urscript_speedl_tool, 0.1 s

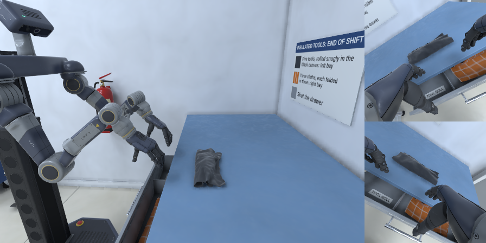R -151 373 691, -5 98 18, 99 7 -10, 95, tips 15 -8 124, 21 101 125, 4 102 125, -13 102 122, -28 101 104. L -135 373 862, -8 98 -17, -99 -7 10, 95, tips 15 8 124, 21 -102 125, 4 -102 125, -12 -102 122, -27 -98 106. Base. Camera 1282, -1 30 95, 100 4 0

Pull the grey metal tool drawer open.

speedl(in_tool([-0.003, -0.001, 0.000, 0.00, 0.00, 0.00]), a=5) # right
rq_move(3) # right
set_thumb([0.000, 0.000, 0.000]) # right
set_index([0.000, 0.000, 0.000]) # right
set_middle([0.000, 0.000, 0.000]) # right
set_ring([0.000, 0.000, 0.000]) # right
set_little([0.000, 0.000, 0.000]) # right
speedl(in_tool([0.003, -0.001, 0.001, 0.00, 0.00, 0.00]), a=5) # left
rq_move(5) # left
set_thumb([0.000, 0.000, 0.000]) # left
set_index([0.000, 0.000, 0.000]) # left
set_middle([0.000, 0.000, 0.000]) # left
set_ring([0.000, 0.000, 0.000]) # left
set_little([0.000, 0.000, 0.000]) # left
set_base([-0.145, -0.013, 0.01])
